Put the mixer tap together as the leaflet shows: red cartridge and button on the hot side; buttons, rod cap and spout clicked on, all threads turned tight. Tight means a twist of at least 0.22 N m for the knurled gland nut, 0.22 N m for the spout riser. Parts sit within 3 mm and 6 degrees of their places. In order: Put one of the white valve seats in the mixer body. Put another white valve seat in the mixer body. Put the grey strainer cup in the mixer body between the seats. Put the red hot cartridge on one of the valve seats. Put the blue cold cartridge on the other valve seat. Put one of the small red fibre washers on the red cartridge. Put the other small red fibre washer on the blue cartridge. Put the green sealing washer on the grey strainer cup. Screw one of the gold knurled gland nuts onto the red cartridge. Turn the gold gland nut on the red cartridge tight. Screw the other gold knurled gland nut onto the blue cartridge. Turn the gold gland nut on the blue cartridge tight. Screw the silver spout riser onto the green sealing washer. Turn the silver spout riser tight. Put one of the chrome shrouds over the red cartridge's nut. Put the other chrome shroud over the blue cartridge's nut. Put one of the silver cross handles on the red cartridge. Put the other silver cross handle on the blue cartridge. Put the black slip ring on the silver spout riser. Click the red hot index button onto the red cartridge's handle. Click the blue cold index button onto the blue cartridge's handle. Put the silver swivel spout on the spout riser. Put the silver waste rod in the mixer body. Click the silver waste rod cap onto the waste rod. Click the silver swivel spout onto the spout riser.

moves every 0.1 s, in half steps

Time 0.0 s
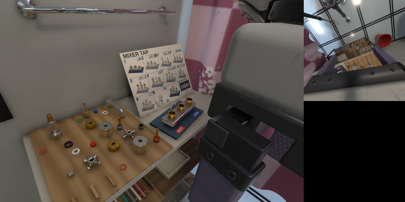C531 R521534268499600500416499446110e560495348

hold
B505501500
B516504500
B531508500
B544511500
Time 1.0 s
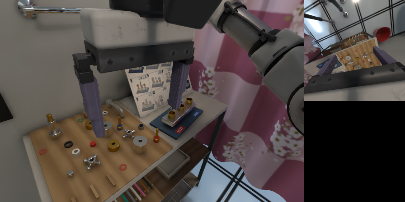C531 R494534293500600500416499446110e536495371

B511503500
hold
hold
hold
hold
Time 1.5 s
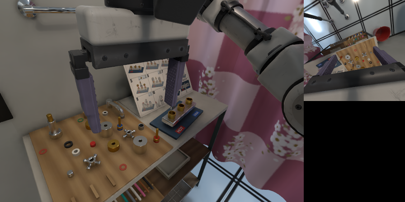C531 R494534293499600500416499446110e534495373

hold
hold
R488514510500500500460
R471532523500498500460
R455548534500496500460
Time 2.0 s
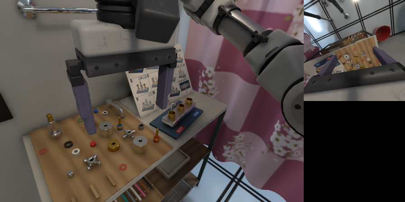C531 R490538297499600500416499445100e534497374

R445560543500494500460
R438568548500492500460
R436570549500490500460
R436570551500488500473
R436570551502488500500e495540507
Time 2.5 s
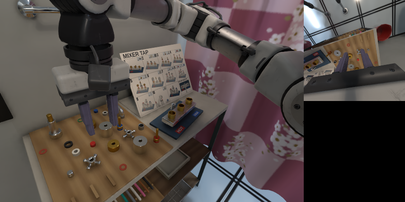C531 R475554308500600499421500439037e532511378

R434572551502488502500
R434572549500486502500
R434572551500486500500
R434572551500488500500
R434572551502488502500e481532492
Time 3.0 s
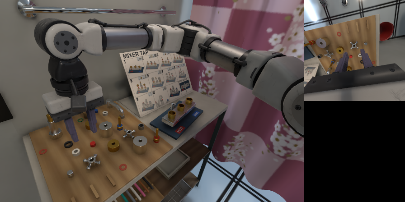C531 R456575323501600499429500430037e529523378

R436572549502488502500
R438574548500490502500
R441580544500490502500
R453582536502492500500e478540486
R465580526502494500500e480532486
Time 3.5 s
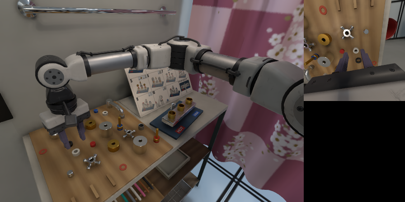C531 R441596335501600500435500424037e523533375

R479566514
R488548508500498502500
R496526501
hold
hold
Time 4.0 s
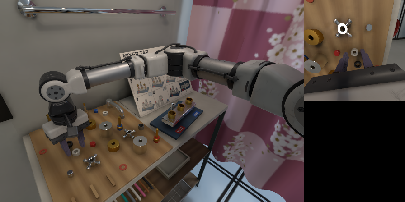C531 R439605336500600500436500423037e522538374

hold
R498512502
R495522503
R496518501
hold
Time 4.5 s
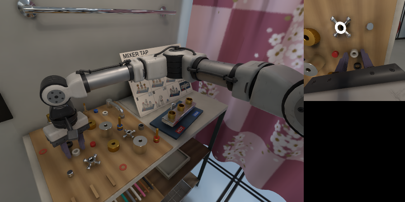C531 R438608337500600500436500423037e521540373

R500500500
hold
R500500500500500500462
hold
R500500500
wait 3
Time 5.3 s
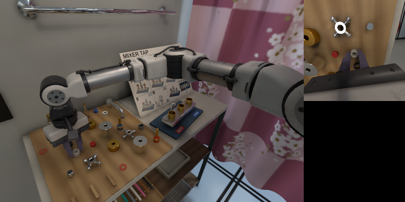C531 R438608337500600500436500423023e521540373

R500496500
R502480500
R506458503e507474507
R520438512e517460515
R539430519500498500500
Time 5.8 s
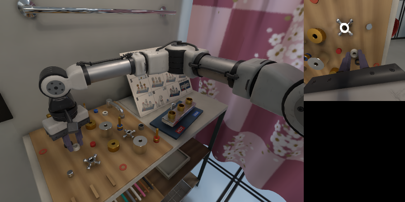C531 R439602337500600500436500423022e523535375

R562438530
R579454537
R588472543e586484538
R592484543498502498500e593486535
R594492544e598492530
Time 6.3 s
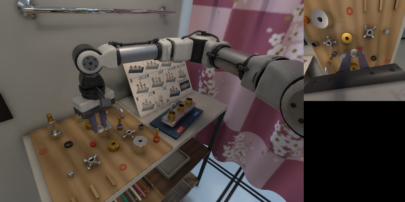C531 R458589346499600500437500423022e544529385

R596494544e603496525
R595496546500500500500e605498517
R593494546e606498511
R594494544e609496504
R594494544e608498498
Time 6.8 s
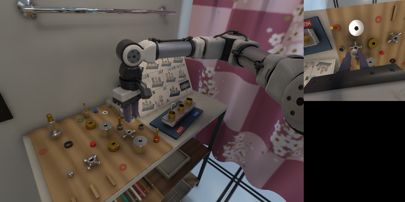C531 R483588358499600500436499423022e573529388

R596496544e608498489
R596496544e607498483
R594496544e606496475
R591494545e603498470
R586498542e594502466
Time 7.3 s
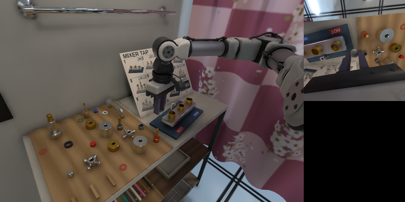C531 R511586371499600500436500423022e602528383

R577504536e584500465
R555516524
R532518516
R513514506
R504508503
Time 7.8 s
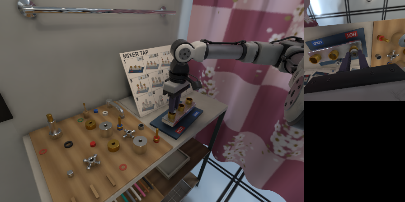C531 R524589377500600500436500423022e615530377

hold
hold
hold
R497506504
R497510508
R497512508
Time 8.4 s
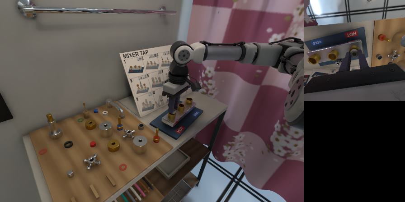C531 R523591378500600500436500423022e614531377

R499510504
R500510500
R500510500
hold
hold
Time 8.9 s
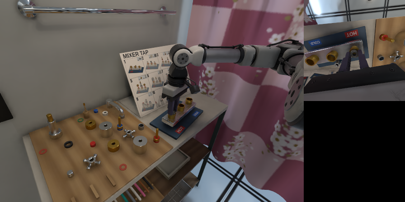C531 R523593379500600500436500423022e614532377

hold
R500500500500500500515
hold
hold
hold
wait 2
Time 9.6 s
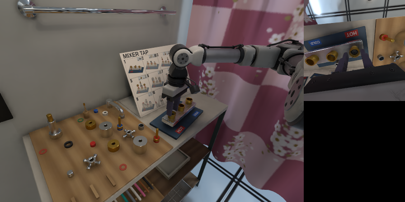C531 R523593379500600500436500423037e614532377

R494494501500494500500
R486482501500482500500
R481478503500462500500
R479486504500440500500e482486511
R479494504498424500500e482490511
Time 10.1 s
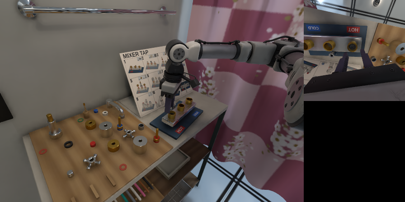C531 R520590379500600500459500409037e611530379

R479498504498420500500e480496511
R481498505500420500500e482498509
R481500503500420502500e484498507
R483500503500420502500
R483500503500420500500
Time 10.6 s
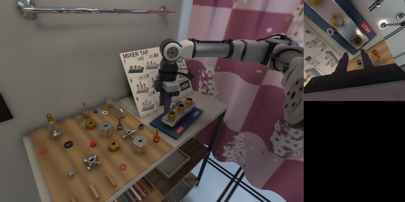C531 R515589380500600500531500405037e606529381

R483500503500420500500
R483500503500420500500e482498507
R483500503500420500500e482496507
R485500503500420500500e482496507
R485500503500420500500e484498507
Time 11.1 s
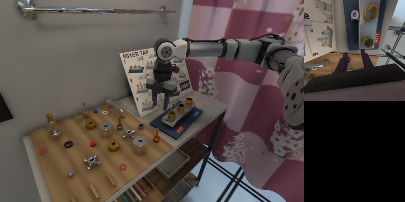C531 R510589381500600500591500458037e601529383

R485500503500420502500e485498505
R485502503498420502500
R485502503498420500500
R483500503500420500500
R483500503500420500500e484494507
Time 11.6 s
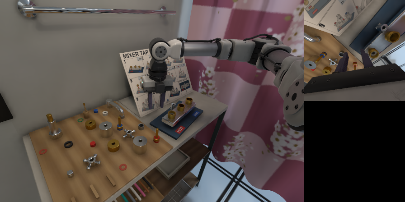C531 R505589382501600500595500530037e597530385

R485500503500420502500
R486500501500420502500
R486502501500420500500
R485502503500420500500e485494505
R485500503500420500500
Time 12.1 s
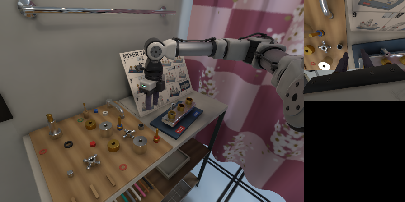C531 R502590383500600500550500587037e593529386

R485500503500420500500
R483502503498420502500
R487502504498434502500
R494500501500464500500
hold
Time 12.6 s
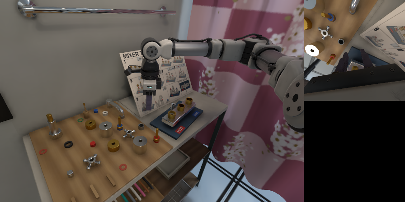C531 R499590383500600500499500600037e589530386

hold
hold
R494488501500520500500
R487476502500542500500
R481478503500562500500e481466503
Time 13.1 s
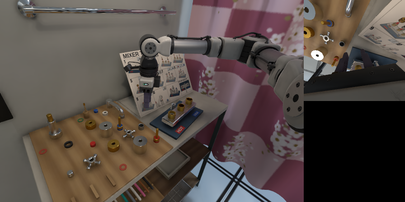C531 R497587383500600500520500598037e588529387

R481488505500574500500e481464503
R479494504502578500500
R479498504502578500500
R479500504500578500500e481496503
R481500505500578500500
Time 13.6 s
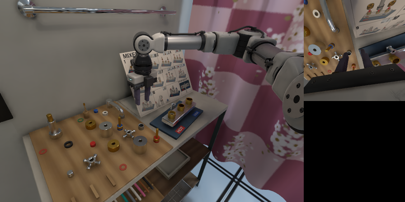C531 R491586385500600500579500561037e583525388

R481500505502580498500
R481502503502580498500
R481502503500578500500e484494501
R483502503500578500500
R483502503502580500500
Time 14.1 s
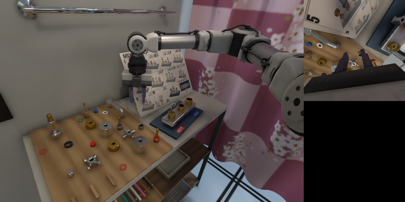C531 R487586385500600500600500500037e578524388

R483504503502580500500
R481504505500578500500e484496501
R481504505500578498500e482490501
R481504503502580498500e482496501
R481506503502580500500e480500500
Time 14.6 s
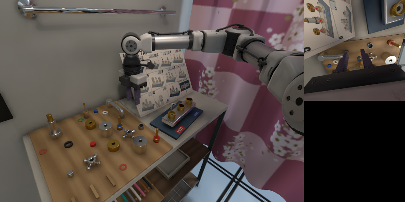C531 R481587386500600500569500427037e573524388

R481504505500578500500e478498500
R481504505500578500500e478502500
R479504504500578500500e476502500
R473506503502576500500e472498499
R456510508502562498500
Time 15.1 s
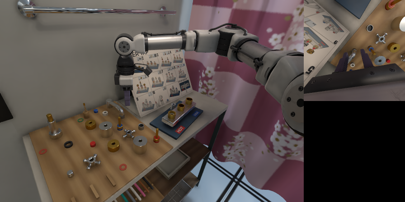C531 R475588388500600500505500400037e567523388

R435516512500542500500
R414524517500520500500
R405532517500506500500
R412544514
R430556514e425528478
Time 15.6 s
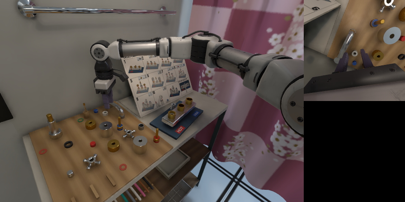C531 R453597392501600499491499400037e545530385

R458556508
R483546505
R496526501
hold
hold
hold
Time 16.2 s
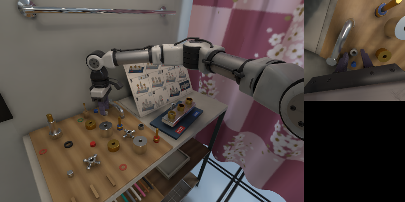C531 R449605392501600500492500400037e538534382

R500510502
R498520502
R498518502
hold
hold
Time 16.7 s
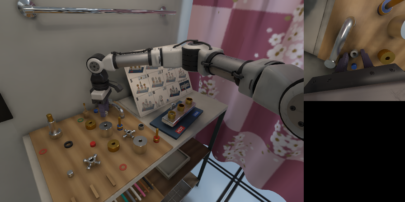C531 R449608393500600500492500400037e538536382

hold
hold
R500500500500500500462
hold
hold
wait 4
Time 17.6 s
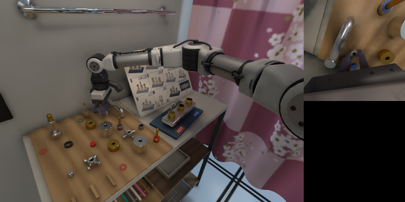C531 R449608393500600500492500400023e538536382

hold
R500496500
R502478500
R507458497
R522440490500504500500
R542434483500510500500
